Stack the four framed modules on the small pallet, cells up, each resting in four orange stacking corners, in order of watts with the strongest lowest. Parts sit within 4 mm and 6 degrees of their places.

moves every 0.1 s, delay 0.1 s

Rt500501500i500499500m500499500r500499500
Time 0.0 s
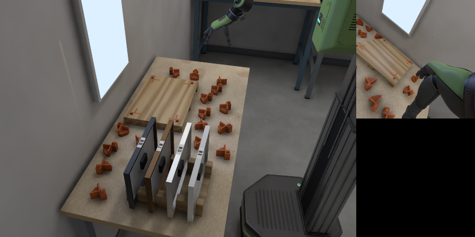C540 R554679620500600500401500512096t515488623i521606624m504606625r487607622e617570629

R503502503500502501500t500509501i500491501m500491500r500491500
R509505509501505502500t500512501i500487501m500488500r500488500
R517510517502509504500t500515501i500486501m500488500r500488500
R525513522503513505500t500513500i500488500m500488500r500488500
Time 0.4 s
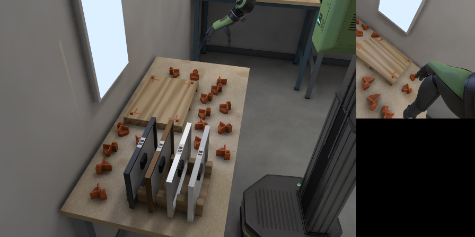C540 R556681622498600501402498517082t515498624i521594625m504596625r488596622e620572631

R533517525504516505500t500512500i500489500m500488500r500488500
R540522527505519505500t500512500i500489500m500488500r500488500
R540523525505519504500t500512500i500488500m500488500r500488500
R535523520505518503500t500510500i500488500m500488500r500488500
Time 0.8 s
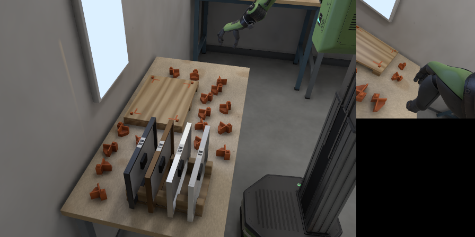C540 R571689634491599509410488542052t515514624i521580626m504581625r488581622e643588636

R529524518505518502500t500509500i500489500m500488500r500488500
R523526518505519501500t500508500i500494500m500495500r500495500
R517529522505522499500t500503500i500496500m500495500r500495500
R511533527505526496500t500504500
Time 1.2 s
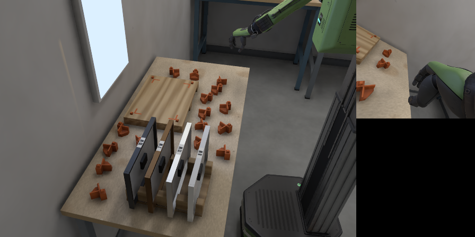C540 R583700643493598518426483565029t515525625i521568626m504569625r488570622e666614629

R508534529503527493500t500504499i500496499m500497499
R508531528500526491500t501515496i500491497m500495498
R509524524499523491500t500501500i500501500m500499500
R510518518499520492500t500497501m500501501
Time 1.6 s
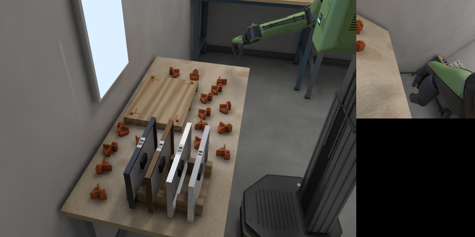C540 R588714654510597520451487586018t515531623i521563624m504566624r488567622e665643614

R511513513499516494500
R509510508499511495500
R506507504499506497500
Rt500499500
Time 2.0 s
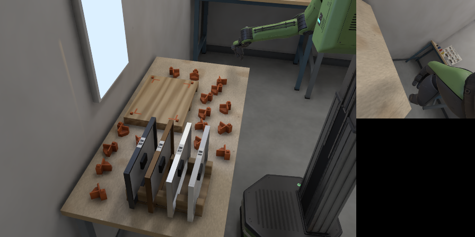C540 R593721659524596513473494596023t515528624i521566625m504566625r488567622e656651609

hold
hold
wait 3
Rt500495501i500507501m500503500r500499499
Rt500482502i501520502m500514502r501487491
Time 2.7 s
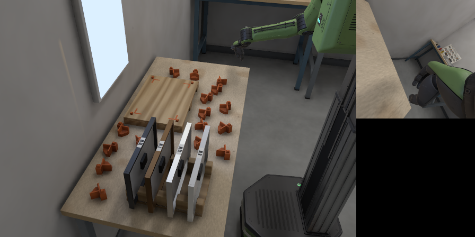C540 R593722659525596512474494596024t515527624i521567625m504566625r488567622e655651608

Rt500470501i502530501m501527502r502475473
Rt500467498i502528499m502533500r502475454
Rt500477497i502519497m502526498r502489458
Ri501509497r500499475
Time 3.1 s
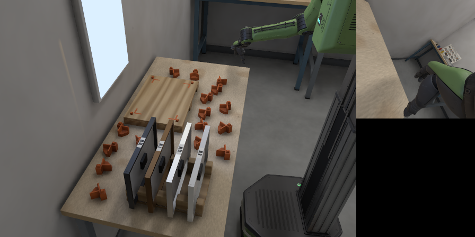C540 R593722659525596513474494596089t515495625i523600626m505598627r490539583e655651608

Rr500501491
Rr500500497
R500500500r500500498
B502500503
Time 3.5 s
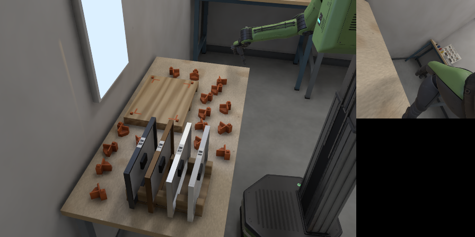C540 R593722659525596513474494596096t515488623i524606624m506606626r490540567e655651609

B511500515
B525501532
B538502548
R493501499 B545502558
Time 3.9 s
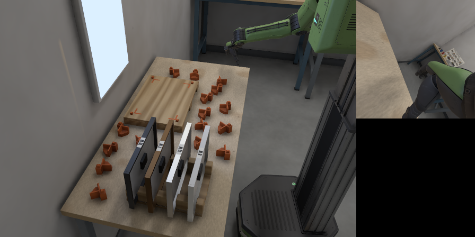C540 R577721655523596514468494594096t515488623i524606624m506606626r490540566e646651609

B547503560
B544502557
B536502544
B523501529
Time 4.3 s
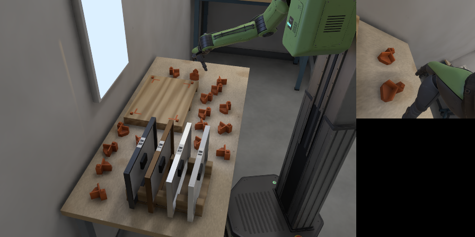C540 R531722639521596518452494587096t515488623i524606624m506607626r490540566e607651606

B509500511
R504499502
R505499502
hold
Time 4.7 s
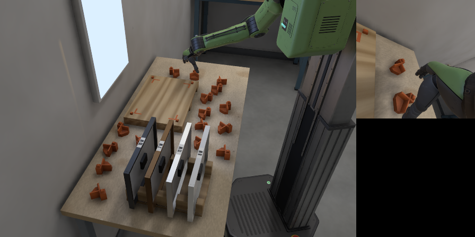C540 R523721635520596519449494586096t515488623i524606624m506607626r490540566e596651604

hold
hold
hold
hold
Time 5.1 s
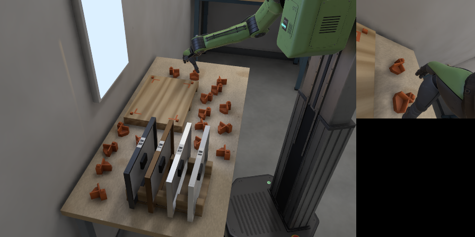C540 R523722635520596519449494586096t515488623i524606624m506607626r490540566e597651604

hold
hold
hold
hold
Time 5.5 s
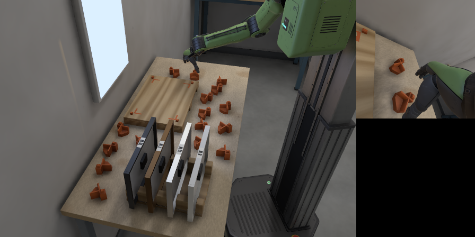C540 R523722635520596519449494586096t515488623i524606624m506607626r490540566e597651604

hold
R501502500t500512502i500489502m500493500
R501505499499500500500t500517502i500484502m500488500
R500506499t500516501i500486501m500489500
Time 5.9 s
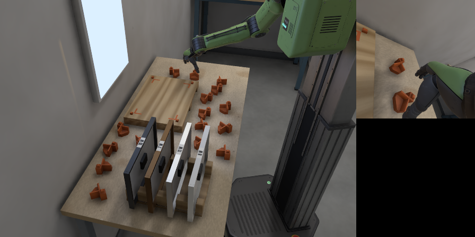C540 R523722635520596519449494586092t515494624i524599625m506602626r490540566e597651604

R500506500499500500500t500511500i500490500m500489500
R501506500t500511500i500491500m500488500
R501506500499500500500t500514500i500490500m500488500
R500505500t500513500i500490500m500488500
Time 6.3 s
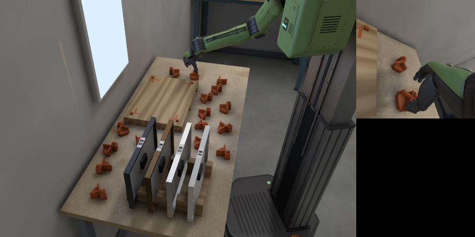C540 R524725635520596517449496586059t515511625i524584626m506587626r490540566e596652602

R500505500499500500500t500510500i500489500m500488500
R500507499t500509500i500487500m500488500
R501508499499499500500t500502500i500493500m500489500
R501512500498499499500t500504500i500495500m500494500
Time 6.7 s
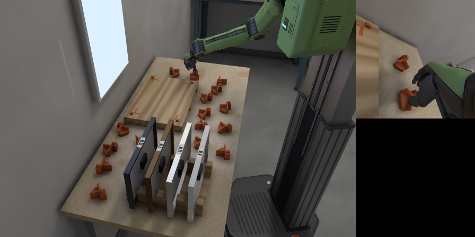C540 R523728635520597515448497586031t515524625i524569626m506572626r490540566e596653601

R500515500498500500500t500504499i500496499m500498499
R500511500498500500500t501516496i499491498m500495498r500501498
R500505500t500501500i500500499m500499500r501500500
R500501500r500500501
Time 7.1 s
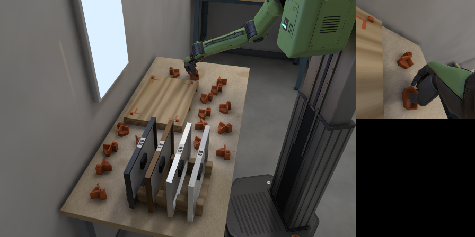C540 R524733635521597513448500585015t515534623i523562625m506565624r490541565e594655599

hold
hold
R501500500t500505500i500497501m500495500
R502501501
Rt500506500i500496500m500495500
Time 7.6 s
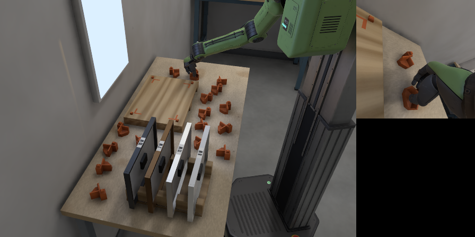C540 R524733635521597513448500585022t515529625i524566625m506565625r490540566e594655599

Rt500505500i500494500m500495500
R500501500t500504500i500494500m500495500
Rt500505500i500495500m500495500
R500502499t500505500i500494500m500495500
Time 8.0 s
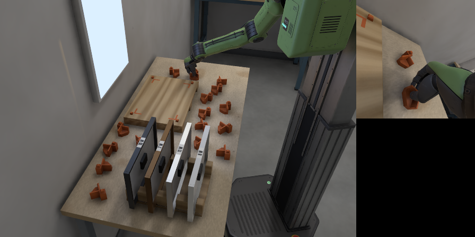C540 R524734635521597513448500585008t515536625i524559626m506558625r490540566e594655599

Rt500501500i500494500m500497500
R500502500t501505499i499497499m500498499r500500499
Rt502513495i498495497m500495496r500500497
R501502500t503521492i498493496m500492495
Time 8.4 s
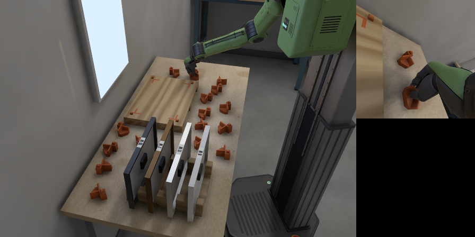C540 R524734635521597513448500585004t514536625i524555626m506556626r490540566e594655599

R501499500t504522491i498491496m499491495r500500497
R501490500502500500500t504520492i498490496r500500497
R498480499503499500500m499490495
R489473491503495500500t503513495i499493497m500493497r500500497
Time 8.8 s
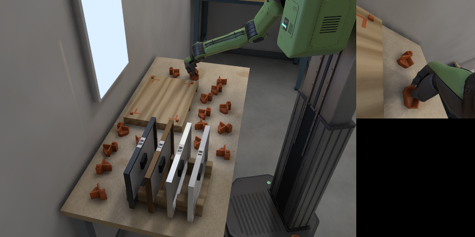C540 R524733635521597513448500585002t514539624i523556625m506556625r490540563e595655599

R476471482502490499500
R463474473500484498500r500501497
R452479466499479498500t502514495r500501497
R447486465498477499500
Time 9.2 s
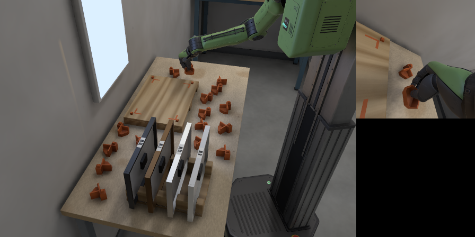C540 R517722630520596519439497579002t515538624i524556625m506556625r490540559e593654600

R445491466498478500500
R444494466498479500500t502515495r500501499
R444496466499480500500t503517493i498492497m499492496
R446495465499481500500t503519493i498491497m499491496r500501499
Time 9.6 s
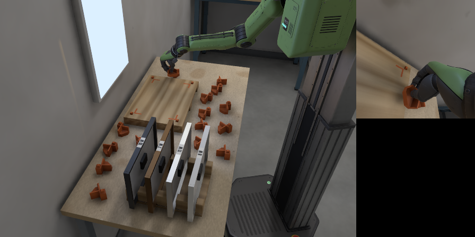C540 R493716615515596522416500555002t515538624i524556625m506556625r490541557e578658589

R448493465500482501500t503520492r500501499
R455490468500484501500i498490496
R464490473501487501500
R474493479501490501500
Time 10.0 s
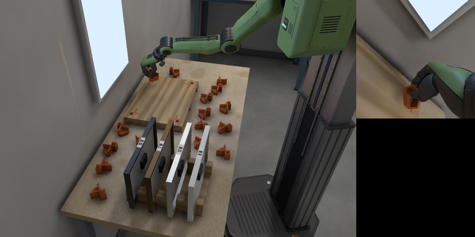C540 R467713599508596525404501527002t515539624i524556625m506556625r490543555e560656577

R483497485501493501500t503518493i499491497
R491499492t502514495i499493498m500493497
hold
R500500499500500500500
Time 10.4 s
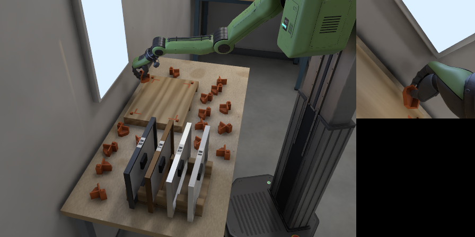C540 R459711593504596527401499516002t515539624i524556625m506556625r490543555e553654572

hold
B500500499
B500500489
B500500472
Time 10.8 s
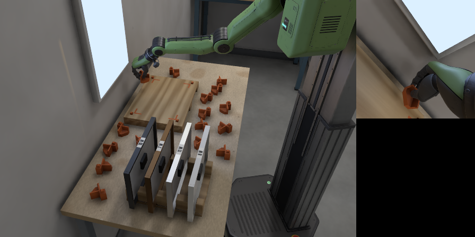C540 R459711593504596527401499516002t515539624i524556626m506556625r490543555e553654571

R501500502 B500500457
R502500503 B500500452
B500500459
R500499499 B500500476
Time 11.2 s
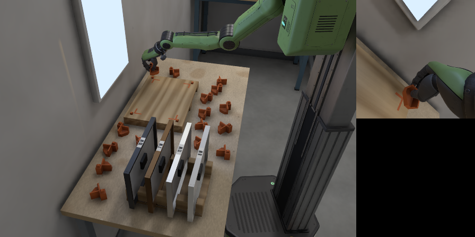C540 R470711611507596527404499527002t515539624i524556626m506556625r490543555e561654579

R499499497
R498499497
hold
hold
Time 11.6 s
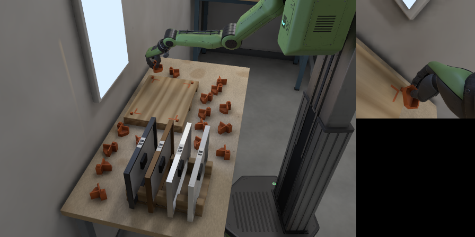C540 R474711617508596526405499531002t515539624i524556626m506556625r490543555e564654582

hold
R493505490500496500500
R487509482501492500500
R489507486501494501500
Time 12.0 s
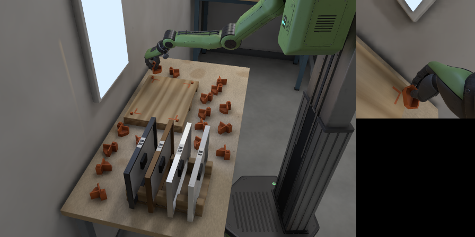C540 R472713614507596526404500526002t515539624i524556626m506556625r490543555e563653581

hold
R500501499500500500500
hold
hold
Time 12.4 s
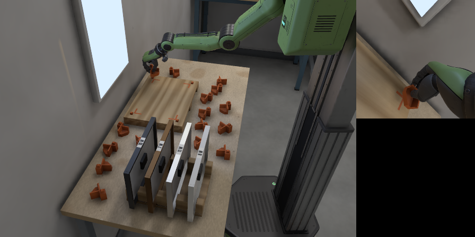C540 R470714612505596527403499523002t515539624i524556626m506556625r490543555e561653579

hold
R501509499500500500500
R503518500
R503518500499499500500
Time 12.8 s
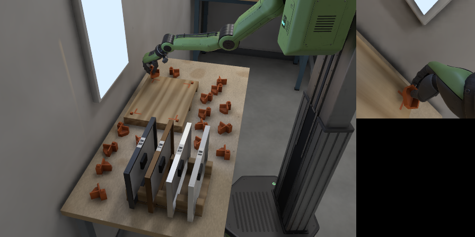C540 R470716612505596527403499523002t515539624i524556626m506556625r490543555e561653578

R501514500
R500510500
R500506500
R500504501
